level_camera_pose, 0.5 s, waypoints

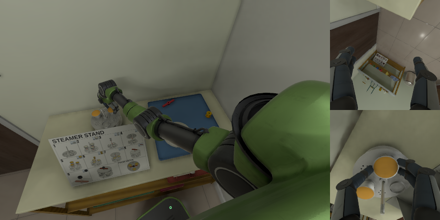R -355 735 591, 2 100 1, 86 -1 -51, 50, tips 0 -33 145, 12 34 147, -12 34 146. L -758 700 23, -53 81 25, 31 46 -83, 126, tips 0 75 145, 12 -74 147, -12 -74 147. Base. Head -33 51. Camera 849, 0 78 62, 100 0 0
R411684398502600501586499449050t500500500i500500500m500500500 L311675256447581525531546417126t500500500i500500500m500500500 B500500500 E500500

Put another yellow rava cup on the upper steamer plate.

R411684398502600501587499450055t500497500i500503500m500503500 E499500
